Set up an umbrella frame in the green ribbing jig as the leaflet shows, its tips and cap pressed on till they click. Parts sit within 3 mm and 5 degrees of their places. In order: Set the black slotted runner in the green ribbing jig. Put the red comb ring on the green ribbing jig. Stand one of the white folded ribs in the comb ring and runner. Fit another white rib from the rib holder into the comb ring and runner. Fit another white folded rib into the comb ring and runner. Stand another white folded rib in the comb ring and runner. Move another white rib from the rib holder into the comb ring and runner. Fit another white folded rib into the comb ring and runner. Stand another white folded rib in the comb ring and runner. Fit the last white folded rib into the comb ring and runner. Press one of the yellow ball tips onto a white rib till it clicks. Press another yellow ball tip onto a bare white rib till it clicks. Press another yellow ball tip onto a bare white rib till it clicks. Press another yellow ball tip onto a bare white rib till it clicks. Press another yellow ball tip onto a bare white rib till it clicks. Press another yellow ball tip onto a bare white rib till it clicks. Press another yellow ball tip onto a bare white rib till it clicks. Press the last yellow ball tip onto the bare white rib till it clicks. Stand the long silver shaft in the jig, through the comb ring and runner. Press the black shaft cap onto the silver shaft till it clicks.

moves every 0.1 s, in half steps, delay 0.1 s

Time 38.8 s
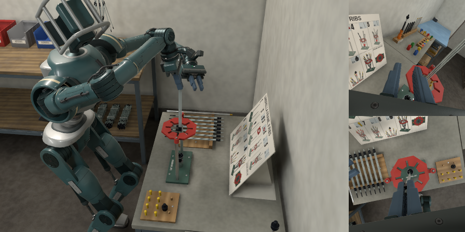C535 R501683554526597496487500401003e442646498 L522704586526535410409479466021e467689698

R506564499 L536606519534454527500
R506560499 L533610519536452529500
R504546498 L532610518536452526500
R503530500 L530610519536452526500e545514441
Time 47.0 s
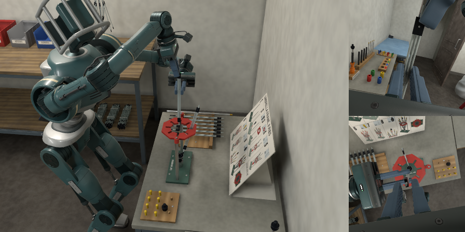C535 R498666554525597497487500401017e439638502 L499685552488500401401500512012e480708674

hold
hold
R500500500500500500482
hold
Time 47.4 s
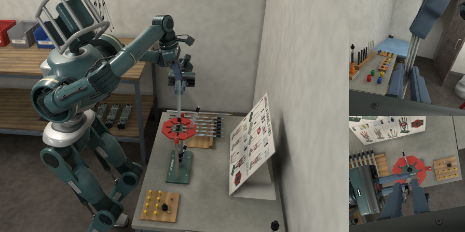C535 R500670553525597497487500401017e440640501 L499685552488500401401500512012e480708674

hold
R500500500
hold
hold
hold
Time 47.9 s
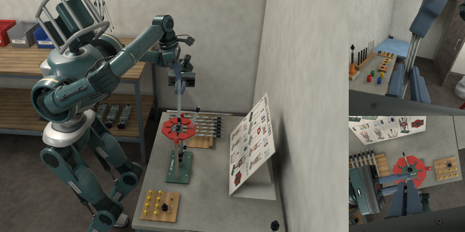C535 R500670553525597497487500401003e440640501 L499685552488500401401500512012e480708674

hold
L500500500500500500514
hold
hold
hold
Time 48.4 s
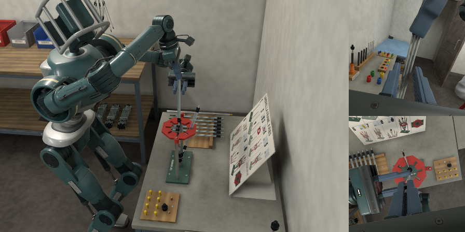C535 R500670553525597497487500401003e440640501 L499685552488500401401500512026e480708674

L504500528
L513502578
L527508616505494504495
L544518620513484509500
